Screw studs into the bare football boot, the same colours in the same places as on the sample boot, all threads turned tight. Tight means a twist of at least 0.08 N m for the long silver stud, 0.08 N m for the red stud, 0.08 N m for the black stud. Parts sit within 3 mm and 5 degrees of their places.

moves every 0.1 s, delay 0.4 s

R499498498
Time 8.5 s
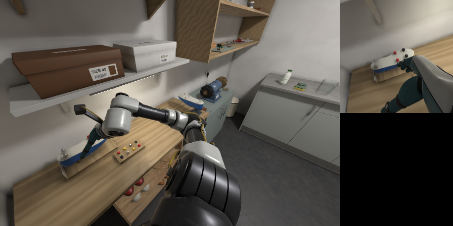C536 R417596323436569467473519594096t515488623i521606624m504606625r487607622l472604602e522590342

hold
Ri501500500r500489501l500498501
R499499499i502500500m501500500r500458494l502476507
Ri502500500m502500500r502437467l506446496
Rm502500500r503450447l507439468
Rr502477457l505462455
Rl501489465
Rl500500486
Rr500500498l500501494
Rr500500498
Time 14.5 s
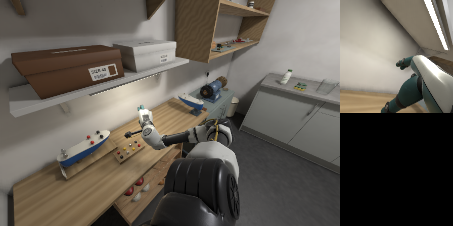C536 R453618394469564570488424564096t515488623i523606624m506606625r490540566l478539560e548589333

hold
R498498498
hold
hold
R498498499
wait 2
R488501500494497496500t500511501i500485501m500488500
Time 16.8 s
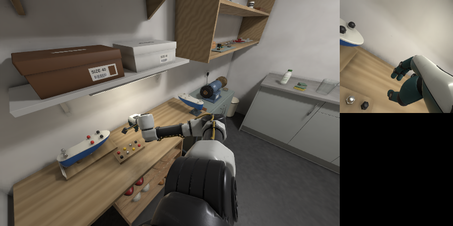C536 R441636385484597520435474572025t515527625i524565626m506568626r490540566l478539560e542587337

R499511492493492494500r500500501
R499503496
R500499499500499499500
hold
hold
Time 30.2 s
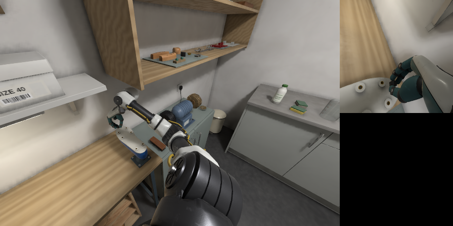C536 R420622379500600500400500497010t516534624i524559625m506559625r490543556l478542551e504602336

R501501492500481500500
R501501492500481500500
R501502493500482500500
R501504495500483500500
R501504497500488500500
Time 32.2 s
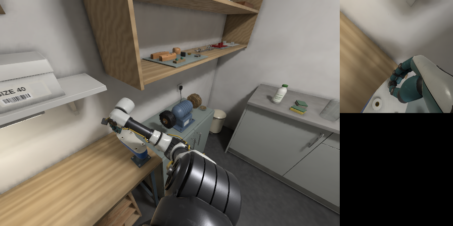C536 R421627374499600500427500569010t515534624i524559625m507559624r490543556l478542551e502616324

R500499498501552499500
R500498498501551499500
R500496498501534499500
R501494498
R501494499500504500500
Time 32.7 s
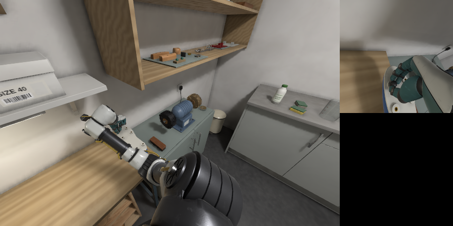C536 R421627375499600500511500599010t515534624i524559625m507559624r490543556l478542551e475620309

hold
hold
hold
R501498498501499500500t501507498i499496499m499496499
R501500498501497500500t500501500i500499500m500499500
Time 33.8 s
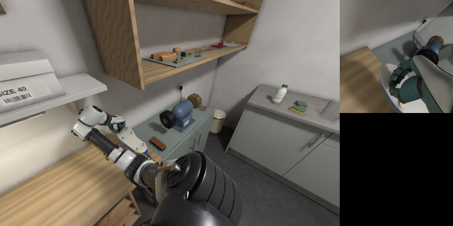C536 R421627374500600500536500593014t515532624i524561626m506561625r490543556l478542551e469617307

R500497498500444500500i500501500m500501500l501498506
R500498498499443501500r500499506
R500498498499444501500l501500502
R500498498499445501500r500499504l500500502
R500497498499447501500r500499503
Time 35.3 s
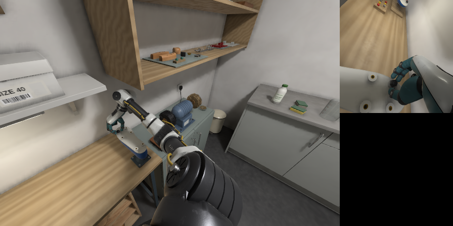C536 R421628374500600500423500436021t515529624i524565626m506565625r490540566l479539560e487598335

hold
R500499498500501499500t500504500i500495500m500495500
R500498498500503500500
R500498498500504500500t500504500i500494500m500495500
R501498499500507500500t500499500i500494500m500495500
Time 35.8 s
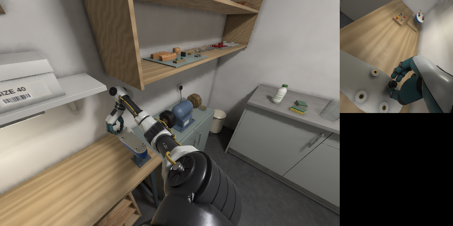C536 R421628374500600500431500427021t515529624i524565626m506565625r490540566l479539560e485597335

R501498499500523500500t500499500i500494500m500495500
R501499499501541500500i500499500m500495500
R502499498501550500500t500502500i499497499m500499500
R502498498500551501500t501508498i499495498m499497498r500500499l500500499
R501499499500551501500t501513497i498493498m499494497r500500497l500500497
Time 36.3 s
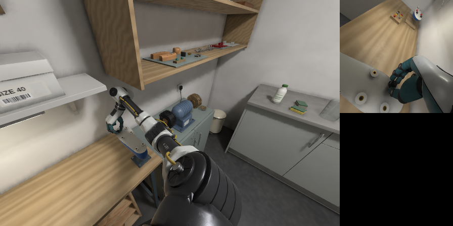C536 R421628374500600499425500434013t515530625i524558626m507558625r490540566l479539560e490599335

R500499499500551500500t501515496i498491497m499491496l501500497
R500498499500552500500t501513496r500500497
R500499499501554500500t501513496m500491496r500500497l501501497
R501499499501555500500
R501498499501556500500r500500497l500500498
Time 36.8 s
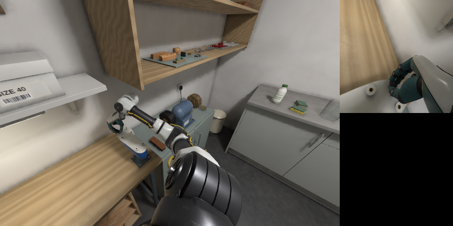C536 R421628374500600499401500514010t515532624i524556626m506558626r490540564l479539558e509608333

R501499499500556499500r500500497l500500498
R501499498500556499500
R501499498500555499500r500501497l500501498
R501499498500555498500
R501498498500544498500
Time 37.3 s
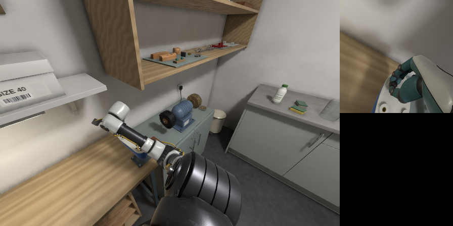C536 R421628374498600500454500589009t515533624i524556626m507558626r490540560l479540554e489621315

R501498497500524499500r500501499l500501499
hold
Rt501512496r499501499l500501499
R501498498500499499500t501513496r499501499
hold
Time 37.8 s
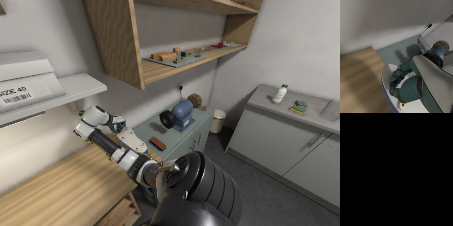C536 R421628374499600500539500592009t515533624i524555626m507558626r490541557l479541552e468616307

Rr500501499
Rt500510497i499494498m499493497
R501498498500498500500t500503499i500498499m500498499
R501498498500497500500t500499500i500501500m500501500r500499500
R501499498499496500500t500497500i500503500m500503500
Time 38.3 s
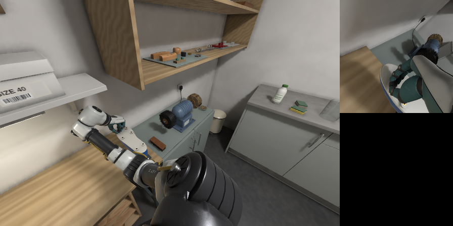C536 R421628374500600501540499592009t515533624i524556626m507558626r490542556l478542551e468616307

R500499498499492500500t500495500i500505500m500505500
R500499499500475500500t500494500i500510500m500507499r500499502l500498504
R501499499500457500500t500498500i499509499m500505499r500499506l500499503
R502498500500447500500i499504499m500502499r500499505l501498506
R501497499500444500500i499500500l501499504
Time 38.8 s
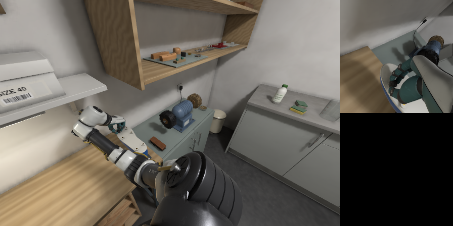C536 R421628374500600500535500594016t515530624i525559626m507562626r490542556l478542551e469617307

R500497499500444500500m500499500r500501504l500500503
R499498498500443501500i500499500l500500502
R499498498499444501500
R500497498499444501500r500500502
R500497498499447501500l501500501
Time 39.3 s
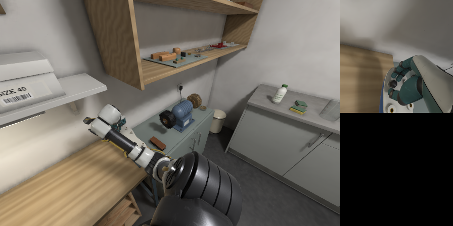C536 R421628375501600500452500587024t515528624i523566626m507566625r490540562l478539557e492621317

R500497499499448501500r500499501
R500497499499449501500
R500497499499450501500
R500498500499449501500
R499498500499448500500
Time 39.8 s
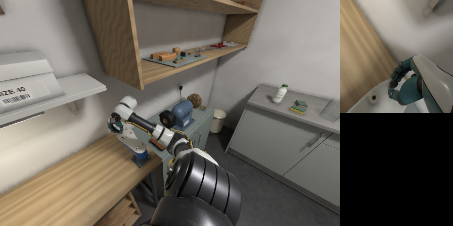C536 R421628374501600500401501511023t515528624i524565625m507565625r490541566l479539559e508607333

R499497498500457501500
R499496496500477500500
hold
hold
hold
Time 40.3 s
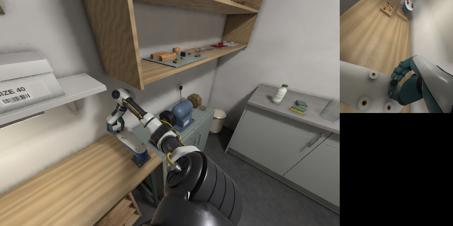C537 R421628374500600499427499432023t515528624i524566625m507565625r490540566l479539559e487598335

R501499499
hold
Rt500505500i500496500m500495500
R500498498500502501500
R501498498500503501500i500496500m500495500
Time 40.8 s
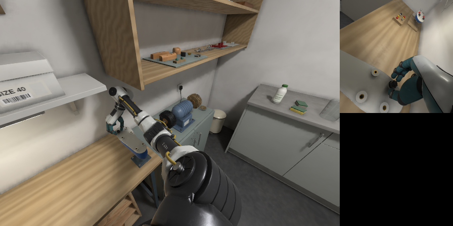C536 R421628374501600499431500428023t515528624i524566625m507565625r490540566l479539559e484597335

R502498499500504500500t500499500i500496500m500495500
R501498499500514500500i500496500m500495500
R501498499501533500500i500495500m499500500
R502498499501547500500t500503499i500499499m500499499
R502498498500551500500t501509498i499498499m500497498r500500498l500500499
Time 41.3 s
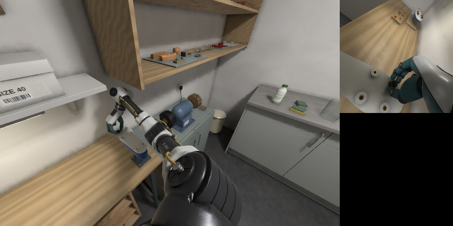C536 R421628374500600499428499430014t515531624i524561625m507560625r490540566l479539559e486597335

R501498498500551501500t501514496i499495498m500494497r500500497l500500497
R499498498500550501500i499494498m499492497
R499498498500550501500t501512497i499493498r500500497l501500497
R499498498501552500500r500500497
R499498499501554500500i499495498l501501498
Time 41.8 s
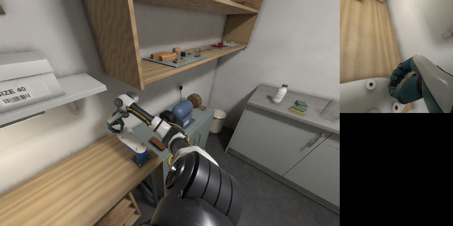C536 R421628374500600499400500497011t515533624i524559625m507559625r490540564l479539558e507605335

R499498499501556500500r500500497l500500498
R500499499500556499500
R500499499500556499500t501513496r500501497l500500498
R500498499500556499500
R500498499500556498500
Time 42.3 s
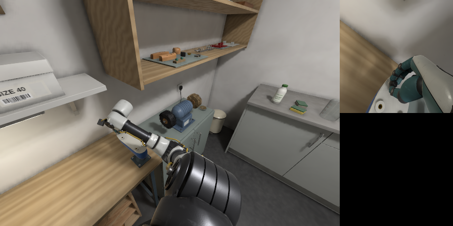C536 R421628374499600500437499578010t515533624i524558625m506558625r490540560l479540554e498619321

R500498499500552498500r499501499l500501499
R500498498501534499500
R501498498501514499500
Rt503513496r500501499l500501499
hold
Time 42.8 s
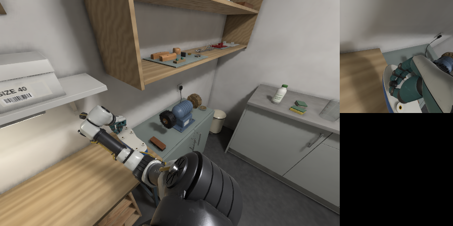C536 R421628375499600500529501596010t514533624i524557624m506558625r490541557l479540552e471618308

hold
R500498499500499500500t501507498i499498499m500496498
R500498499500498500500t499500500i500499500m500499500l500499501
R501498499500496500500t499498500i500502500m500502500
R501498498500492500500t500496500i500504500m500504500
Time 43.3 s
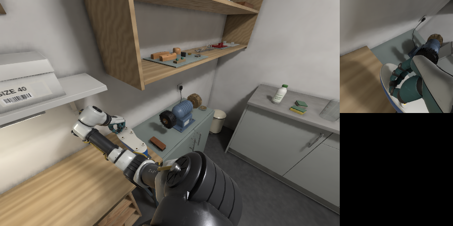C536 R421628374500600500540500592010t515533624i524558624m506558625r490542556l478542551e468616307

R501499498500476500500t500496500i500504500m500505500r500499500
R501499499500458500500
R501498499500447500500t500499500i500503500m500504500r500499504l501499503
R501497499500444500500r500499504
R500498499500444501500t500501500i500502501r500501505
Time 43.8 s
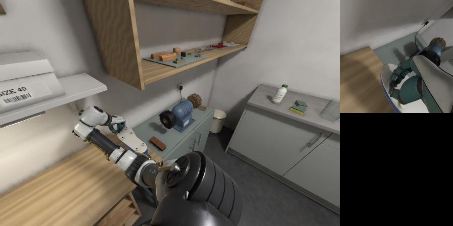C536 R421628374500600500525500597018t515529624i524561625m506562625r490542556l478541552e472618308

R500498498500444501500r500499505l501498503
R500498497499445500500r500499505l501498503
R500497498499445500500
R500497499499446501500i500501500r500500502l500500501
R500497499499448501500l500501501
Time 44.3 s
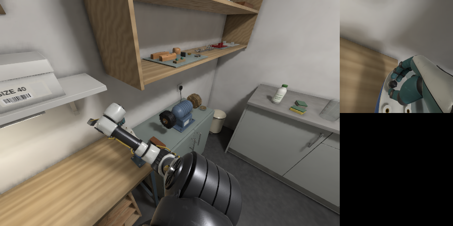C536 R421628375500600501435500576022t515528624i524565626m506566626r490541562l479539555e498619321

R500498499499450501500
R499498499499449501500l500501501
R500498500499449501500
R500498499499448500500l500500501
R500497498499458500500
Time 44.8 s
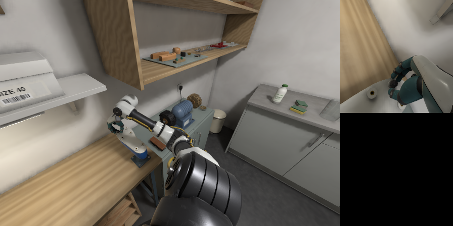C536 R421628374501600500400501493023t515528624i524566626m506566626r490540566l479538558e506605335

R499497496500477500500
hold
hold
hold
hold
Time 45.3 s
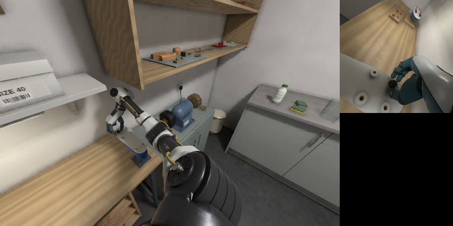C536 R421628374500600499431499428023t515528624i524566626m506566626r490540566l479539559e485597335

hold
R500498499500501500500t500505500i500494500m500495500
R500498499500502500500
R501498499500503500500t500505500i500494500m500495500
R501498498500507500500t501500500i500493500m500494500
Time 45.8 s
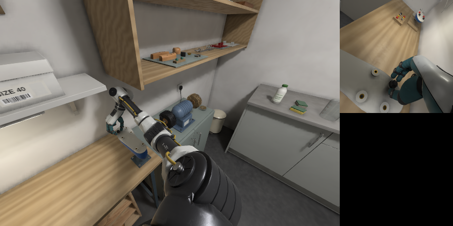C536 R421628374500600500431500428023t515528624i524566626m506566626r490540566l479539559e484597335

R501498499500524500500t500499500i499498500
R501498499501541500500i499499499m500494500
R502498498501550500500m500494500
R502498498500551501500t500503499i500495499m500498499
R501498498500551501500t501509498i499493499m500496497r500500499l500501499
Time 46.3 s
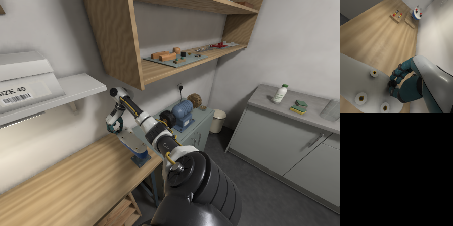C536 R421628374501600499420500439013t515531625i525559627m506557626r490540566l479539559e490599335

R500499498500550501500t502514496i499491498m500492495r500500497l501500497
R500499498500552500500t503515496i498491497m500490495l501501497
R500499498501554500500r500500497
R500498498501555500500m499490495r500500497l501500498
R500498498501556500500l500500498
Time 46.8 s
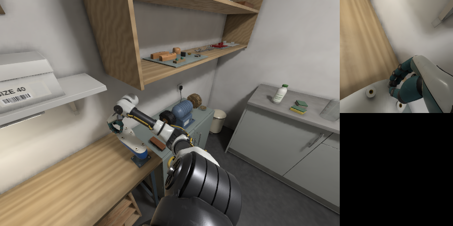C536 R421628374500600499403500522011t513532624i524557626m506558627r490540565l479539558e509608332

R500499498500556499500t504515495r500500497l500500498
R500498498500557499500
R500498498500556499500t505515495r500501497l500501498
R500498498500557499500
R500498498500545499500
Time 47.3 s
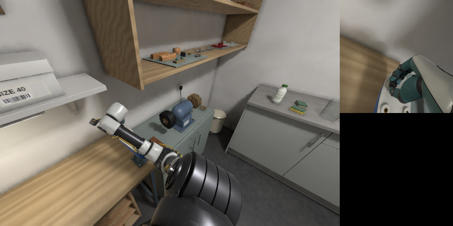C536 R421628375499600500462500593010t513532624i524556626m506557626r490540561l479540554e489621315

R500498497501524499500r499501498l500501498
hold
hold
Rr500502499
Rt503510497i499495498m500494497r500501500
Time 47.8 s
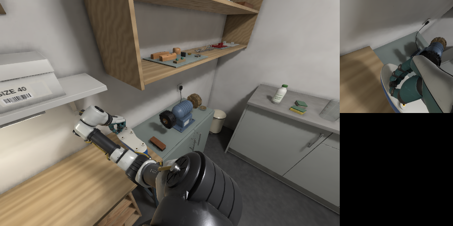C536 R421628375499600501539500592010t514532624i524556626m506557626r490541557l479541552e468617307

R499498498500499500500t501503499i500498499m500498499
R499498499500498500500t500499500i500501500m500501500r500499500
R499498499499496500500t500497500i500503500m500503500r500499500
R500498499500492500500t500495500i500505500m500505500
R501498499500476500500t501494500i499508499m500509499r500500503l501498502
R501498499500458500500t501498500i499506500m500506499r500499504l500498505
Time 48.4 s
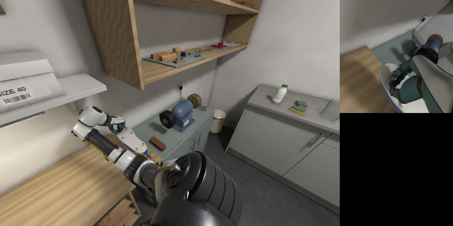C536 R421628374500600501539499592012t514532624i525558626m506558626r490542556l478542551e468616307

R502498499500447500500t501501500m500503499r500499508l500499504
R502498499500444500500i500501500m500499500l500499503
R501498499500444500500i500499500l500500502
R500498498500444501500r500500502
R500498498499444501500l501500502
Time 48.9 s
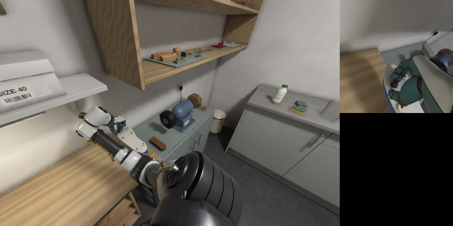C536 R421628375500600500498500600025t515526624i524566625m506567625r490541560l478540554e481621311

R500497498499445501500r500500501l501500502
R500497498499447501500
R500498498499449501500l500500502
R500497499499449501500
R500497500499449500500
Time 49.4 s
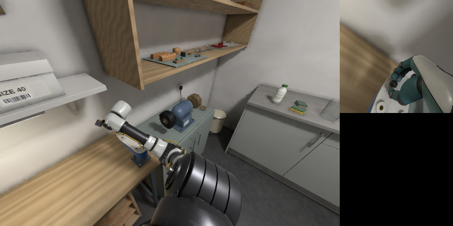C536 R421628374501600500415500553023t515528624i524565626m506565625r490540565l479539557e506612329

R500498500499449500500
R499499499499449500500
R499498498500459501500
R500497497500477501500
R502497498
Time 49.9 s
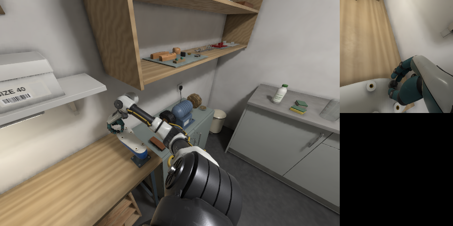C536 R421628374501600500406501466023t515528624i524565626m506565625r490540566l479539560e497602336

hold
hold
hold
hold
R500499498500501500500t500504500i500494500m500495500
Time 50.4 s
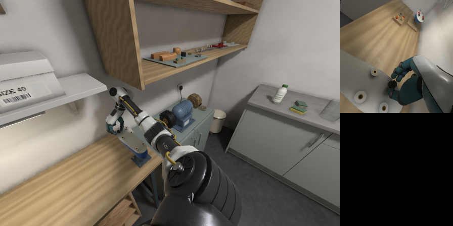C536 R421628374500600499431499427023t515528624i524565626m506565625r490540566l479539560e485597335

R501498498500502500500
R501498498500503500500t500504500i500494500m500495500
R501498499501507500500t500504500i500494500m500495500
R501498499501524499500t500499500i500493500m500495500
R501498499500541500500i500499499m500494500
